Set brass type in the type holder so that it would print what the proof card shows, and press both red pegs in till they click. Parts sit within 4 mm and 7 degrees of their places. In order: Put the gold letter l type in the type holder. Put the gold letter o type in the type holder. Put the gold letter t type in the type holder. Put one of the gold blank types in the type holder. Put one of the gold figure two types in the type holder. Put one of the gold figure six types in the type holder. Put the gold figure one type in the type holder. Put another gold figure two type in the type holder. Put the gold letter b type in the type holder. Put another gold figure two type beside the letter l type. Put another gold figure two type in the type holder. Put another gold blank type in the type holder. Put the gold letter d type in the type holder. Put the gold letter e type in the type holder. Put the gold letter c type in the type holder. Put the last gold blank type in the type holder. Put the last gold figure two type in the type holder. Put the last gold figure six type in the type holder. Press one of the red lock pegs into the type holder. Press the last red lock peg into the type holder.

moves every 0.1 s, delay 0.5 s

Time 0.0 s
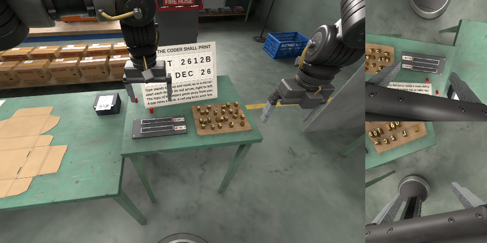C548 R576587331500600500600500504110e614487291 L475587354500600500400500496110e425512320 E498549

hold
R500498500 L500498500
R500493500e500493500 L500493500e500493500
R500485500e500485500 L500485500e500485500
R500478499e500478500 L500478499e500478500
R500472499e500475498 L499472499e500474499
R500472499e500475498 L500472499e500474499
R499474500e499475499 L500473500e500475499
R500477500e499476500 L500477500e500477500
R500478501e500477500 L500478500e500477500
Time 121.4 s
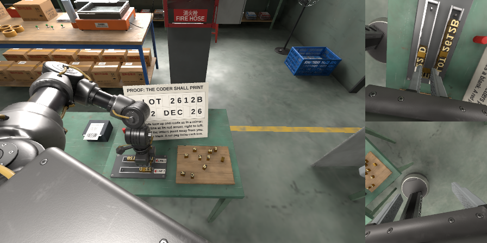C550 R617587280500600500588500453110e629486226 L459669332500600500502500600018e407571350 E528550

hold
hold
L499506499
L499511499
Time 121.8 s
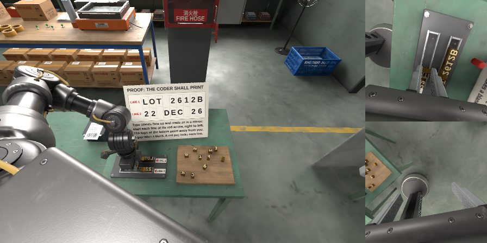C550 R617586280500600500588500453110e629486226 L447671329500600500502500600018e396570344 E528550

L499514499
L500513500
L500511500
L500508500
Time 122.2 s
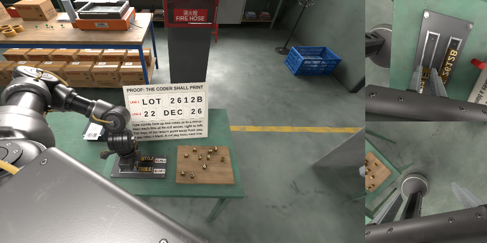C550 R617587280500600500588500453110e629486226 L447671329500600500502500600018e395570343 E528550

L501505500
L502503500
L503501500
L504501500
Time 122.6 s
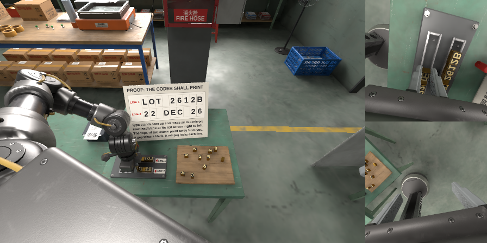C550 R616587280500600500588500453110e629486225 L446676329500600500502500600018e396573343 E528550

hold
hold
L501500500500500499515
L501500499500500500514
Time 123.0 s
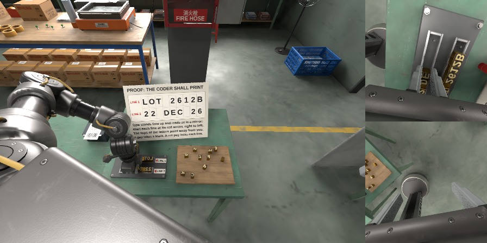C550 R617587280500600500588500453110e629486226 L447678329500600500502500600018e396575343 E528550

hold
L501500500
hold
L500496500
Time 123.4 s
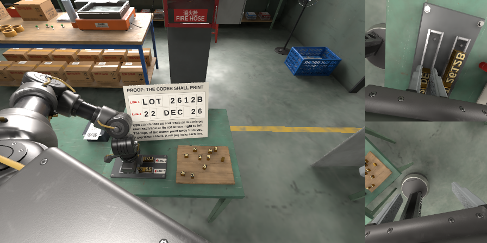C550 R617587280500600500588500453110e629486226 L448678329500600500502500600018e397575343 E528550

L500491500
L500485500
L501483500
L506484499
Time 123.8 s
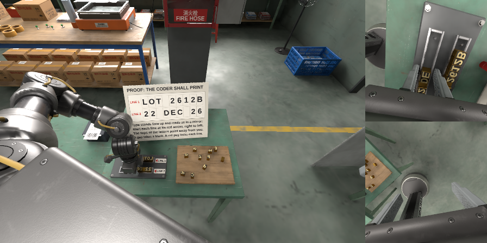C550 R616587280500600500588500453110e629486226 L448678329499600500502500600032e397575343 E528550

L514488498
L529491497500501500500
L543493496
L555494494e562508525
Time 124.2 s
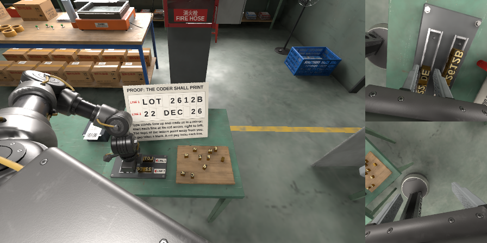C550 R617587280500600500588500453110e629486226 L448675329500600500502500600032e397573344 E528550

L561496494500501500500e571506523
L563498493
L563500493500501500500
L561502492e573499508
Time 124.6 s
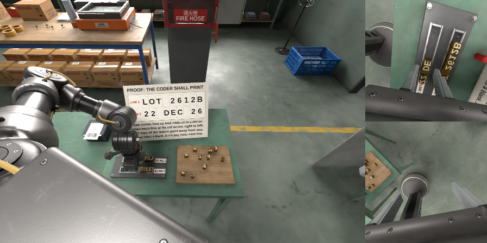C550 R617586280500600500588500453110e629486226 L453670329500600500503500600032e402572347 E528550

L561505493500501500500e571498503
L558506495e564500497
L552508494e551506493
L538509496
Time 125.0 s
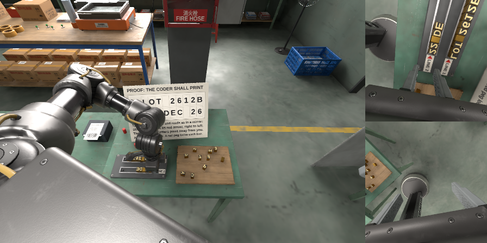C550 R616587280500600500588500453110e629486226 L475669326500600500504500600032e428576355 E528550

L524509497
L510506499
hold
hold
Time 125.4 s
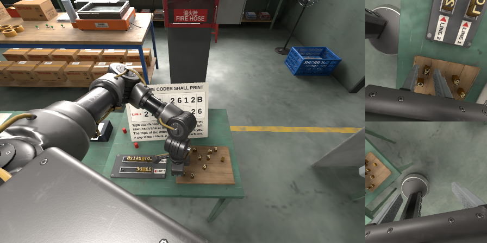C550 R616587280500600500588500453110e629486226 L499670324500600500505500600032e455576356 E528550

hold
hold
L500503500500501500500
L500507500
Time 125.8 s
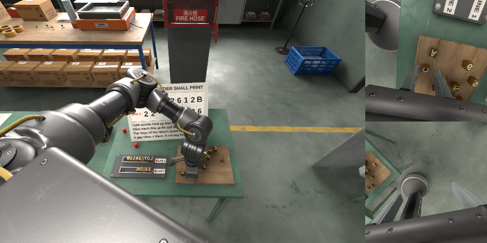C550 R616587280500600500588500453110e629486226 L510673322500600500505500600032e465579354 E528550

L500511500
L500512500
L500511500
L500508500500500500477
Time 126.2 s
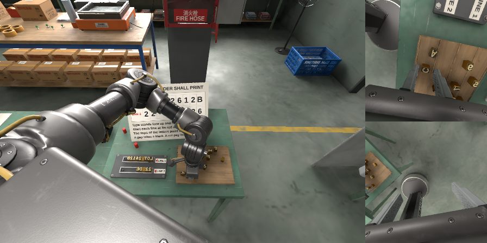C550 R616587280500600500588500453110e629486226 L511674322500600500505500600032e466579354 E528550

L500504500
hold
hold
L499499500
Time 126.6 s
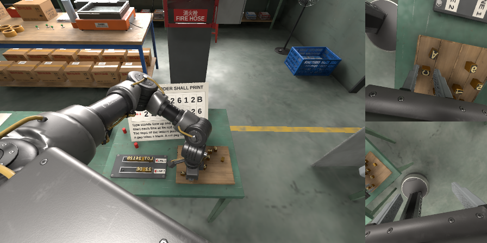C550 R617587280500600500588500453110e629486226 L511677322500600500506500600032e466581353 E528550

L499494500
L500488500
L500482500
L499479500
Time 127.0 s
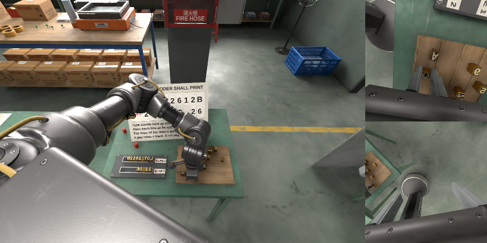C550 R616587280500600500588500453110e629486226 L511679322500600500506500600019e465583352 E528550

L494481501
L485486501
L469490503e472490508
L454491505500499500500e457489509
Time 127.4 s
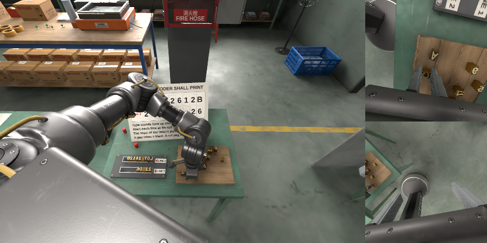C550 R616587280500600500588500453110e629486226 L510677322500600500506500600018e465581353 E528550

L441493506e442490508
L435495506e433492504
L433496506e428493498
L433498506500499500500e425491492
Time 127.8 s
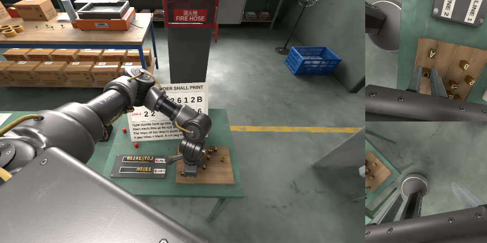C550 R616587280500600500588500453110e629486226 L508670323500600500506500600018e463577355 E528550

L434501506e422492485
L435503506
L437505506499499501500
L444506506
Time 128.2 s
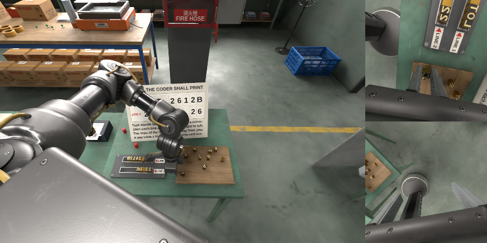C550 R616587280500600500588500453110e629486226 L487668325500600500505500600018e442573358 E528550

L459508504500499500500
L475508503
L489505501
L497502501
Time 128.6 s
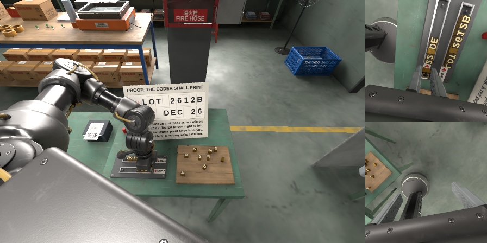C550 R616587280500600500588500453110e629486225 L461667327500600500504500600018e412570352 E528550

hold
L500500500
hold
L500503500
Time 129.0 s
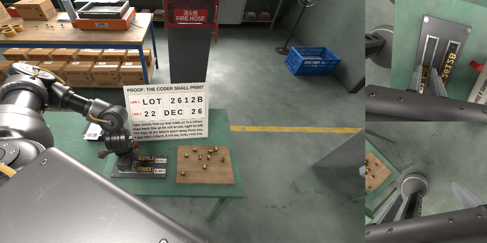C550 R617586280500600500588500453110e630486226 L444670329500600500503500600018e394568343 E528550

L500508499
L500512499
L500513500
L500512500
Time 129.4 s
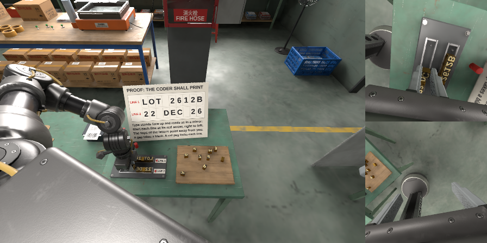C550 R616587280500600500588500453110e629486225 L443671329500600500503500600018e392568342 E528550

L500510500
L500507500
L501504500
L503501499
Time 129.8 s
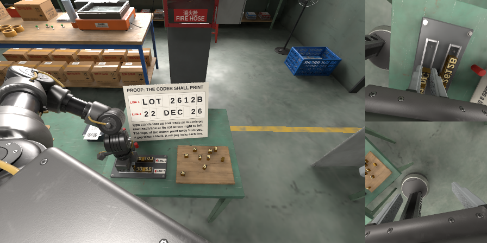C550 R617587280500600500588500453110e629486226 L443674329500600500503500600018e393570342 E528550

L504501499
hold
hold
hold
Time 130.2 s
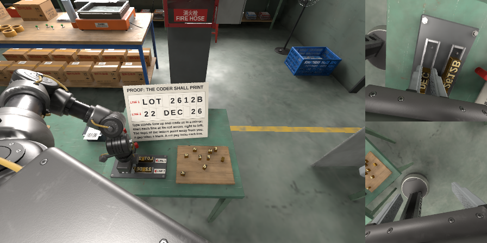C550 R617587280500600500588500453110e629486226 L443678329500600500503500600018e393572342 E528550

L501501500500500500514
hold
hold
hold
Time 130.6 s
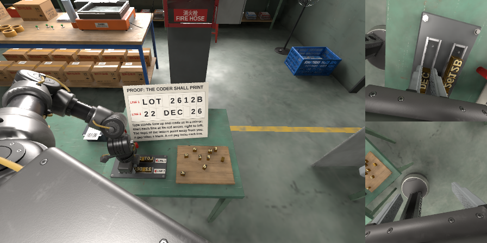C550 R616587280500600500588500453110e629486226 L444678329500600500503500600018e394573342 E528550

L500499500
L500495500e499494502
L500490500
L500485500
L501483500
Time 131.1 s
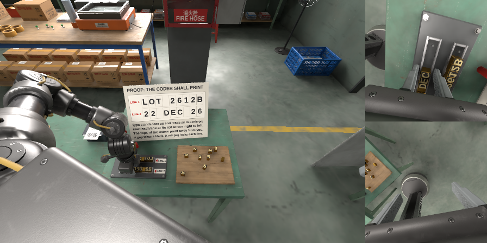C550 R616587280500600500588500453110e629486226 L444679329500600500503500600032e395573343 E528550

L506485501500501500500
L514490502
L530493504500503500500
L545494506500504500500
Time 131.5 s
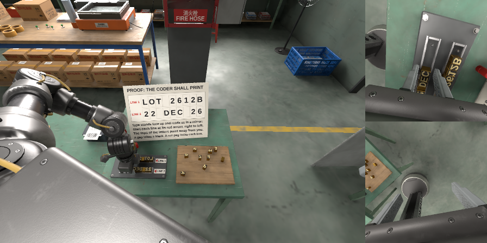C550 R617587280500600500588500453110e629486226 L444677329500600500503500600032e395572343 E528550

L558495508500505500500e562504528
L564496509500505500500
L566496509500506501500
L566497508500506500500
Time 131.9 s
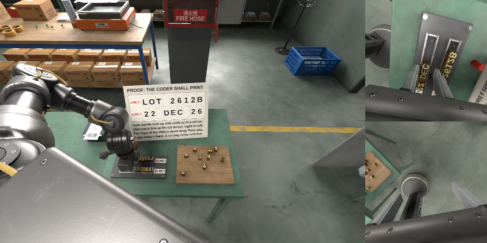C550 R617587280500600500588500453110e629486226 L447671330500600500503500600032e396569344 E528550

L566498508500506500500
L565499509500506500500
L565500509500506500500e563499501
L566501509500506500500
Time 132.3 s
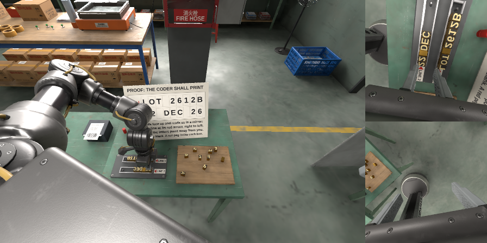C550 R617587280500600500588500453110e629486226 L467670332500600500510500600032e417571354 E528550

L566502509500506500500
L565503509500505500500
L565504509500505499500
L565505508501506499500
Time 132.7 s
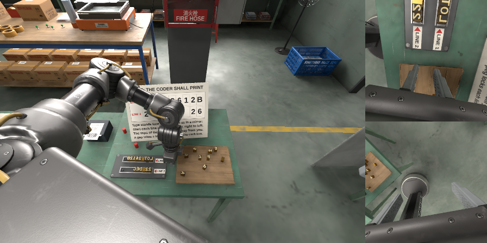C550 R617587280500600500588500453110e629486226 L493669336500600500518500598032e443572358 E528550

L560506508501506499500
L554507507501505500500
L539507506500503500500
L525507503
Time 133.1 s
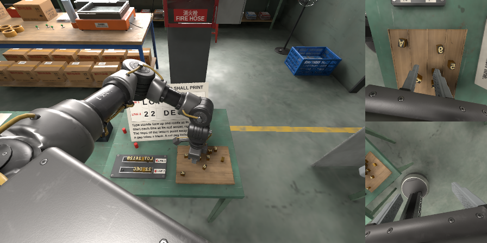C550 R616587280500600500588500453110e629486226 L518670339499600499525501597032e467573355 E528550

L510505502501501499500
L503502501
hold
hold
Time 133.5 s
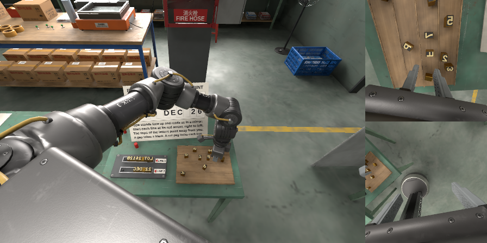C550 R616587280500600500588500453110e629486226 L542672343500600500532501595032e489574346 E528550

hold
L500503500
L499507500e503502498
L499511500
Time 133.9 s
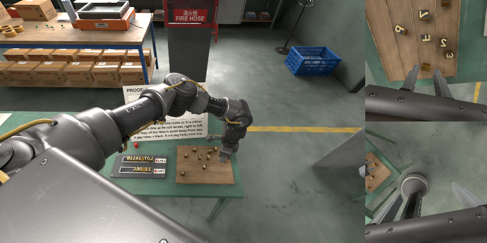C550 R616587280500600500588500453110e629486226 L549674343500600500534500594032e496575342 E528550

L499512500
L500511500
L500508500500500500477
L500504500
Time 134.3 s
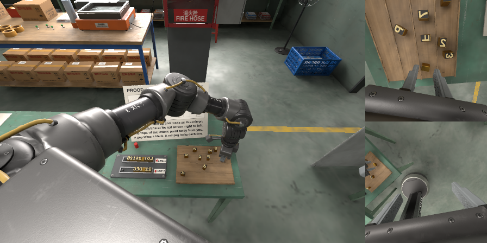C550 R616587280500600500588500453110e629486226 L549674343500600500534500594032e496576342 E528550

hold
hold
hold
hold
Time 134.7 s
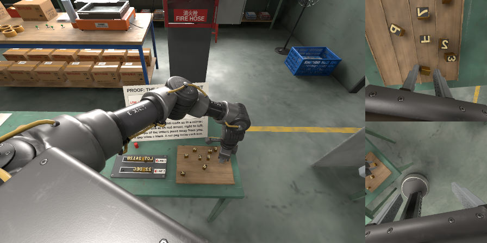C550 R617587280500600500588500453110e629486226 L549679344500600500534500594032e497578340 E528550

L500499500
L500494500
L500488500
L500482500
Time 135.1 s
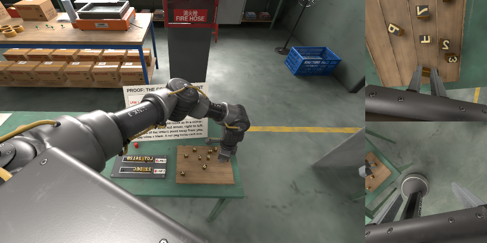C550 R616587280500600500588500453110e629486226 L549680344500600500534500594018e497579340 E528550

L498479499
L493482499499499500500
L484488498500498500500
L468493496500497500500
L453493494500496500500e456495524
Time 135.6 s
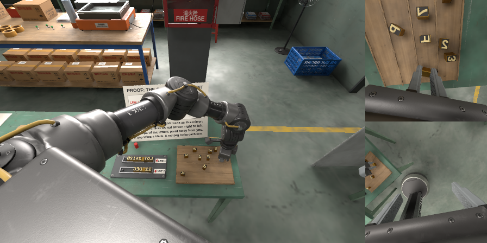C550 R616587280500600500588500453110e629486226 L549677344500600500534500594018e496577341 E528550

L440493493499495500500e447496525
L433494491499495501500e443496522
L431495491499495501500e439498518
L430496490499494500500e437498514
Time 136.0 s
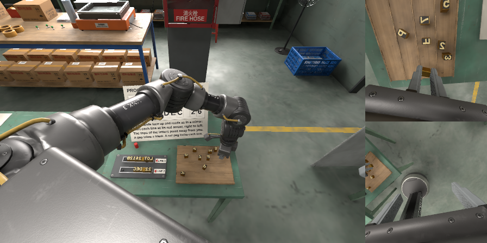C550 R616587280500600500588500453110e629486226 L546671343500600500533500594018e492573345 E528550

L431497490499494500500
L432498491500494501500
L431500491500494501500
L431501491499494500500
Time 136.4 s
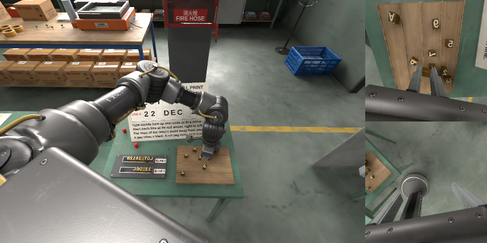C550 R617587280500600500588500453110e629486225 L526668341500600500527499596018e473572354 E528550

L431502490499495500500
L431502491500495500500e433495486
L431503491500495501500
L432504491500494500500
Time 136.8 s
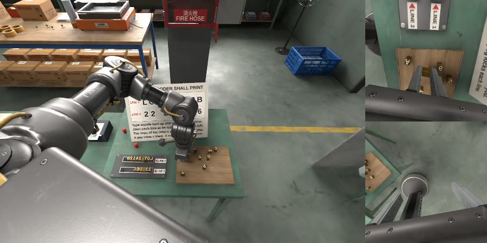C550 R616587280500600500588500453110e629486226 L498667337500600500520500598018e448571358 E528550

L437505491500494500500
L443506492500495500500
L459506494500497500500
L474506496500498500500
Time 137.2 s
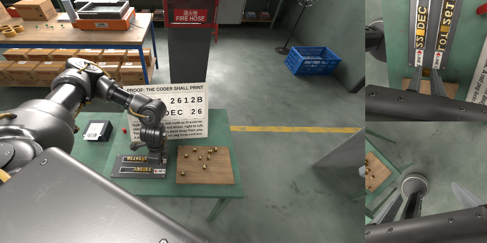C550 R617587280500600500588500453110e629486226 L472667334500600500512500599018e421571355 E528550

L489504499
hold
hold
L500499500
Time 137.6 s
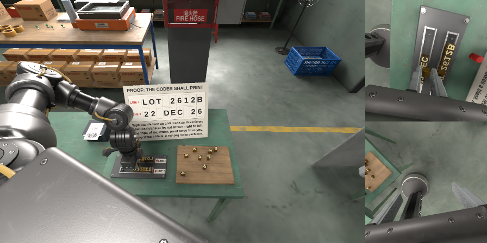C550 R617587280500600500588500453110e629486226 L447669330500600500505500600018e395568344 E528550

hold
L499503500
L500509500
L500513499
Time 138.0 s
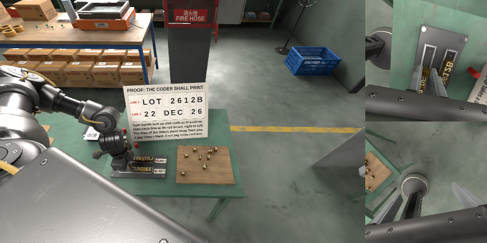C550 R617587280500600500588500453110e629486226 L440671329500600500503500600018e388567339 E528550

L500513499
L500511500
L500509500
L501507499
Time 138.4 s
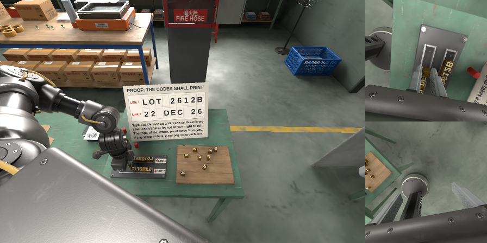C550 R617587280500600500588500453110e629486226 L440671330500600500503500600018e389568339 E528550

L502504500
L503502500
L503501500
L502501499
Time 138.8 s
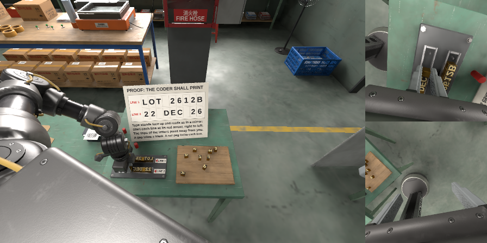C550 R616587280500600500588500453110e629486226 L439676329500600500503500600018e389570339 E528550

hold
hold
hold
L501501500500500500515
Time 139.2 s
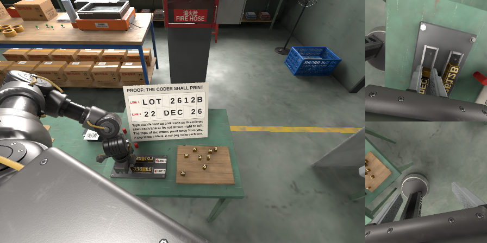C550 R617587280500600500588500453110e629486226 L440678329500600500503500600018e391572340 E528550

L501501500500500500514
hold
L500500500
L500497500
L499492500
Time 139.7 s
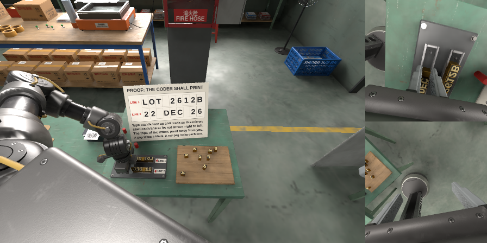C550 R617587280500600500588500453110e629486226 L441679329500600500503500600018e391572340 E528550

L500487500e499491502
L500483500
L504484501500502500500
L509488502500505500500
